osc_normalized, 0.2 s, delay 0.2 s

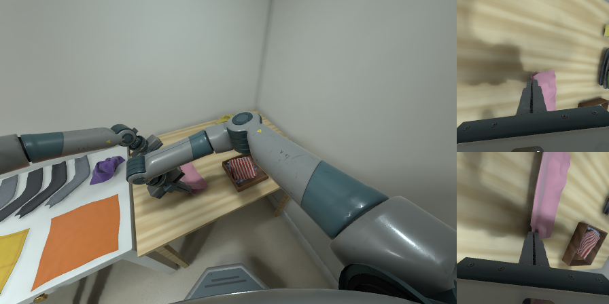R 496 135 49, 22 -36 -91, 48 -77 42, 2. L 671 246 48, 22 -35 -91, 49 -77 42, 2. Base. Camera 136 -6 658, 68 -8 -73, -11 -99 0

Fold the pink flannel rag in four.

[-0.025, 0.039, -0.041, 0.000, 0.000, 0.000, 0.95, -0.027, 0.041, -0.041, 0.000, 0.000, 0.000, 0.96, 0.000, 0.000, 0.000]
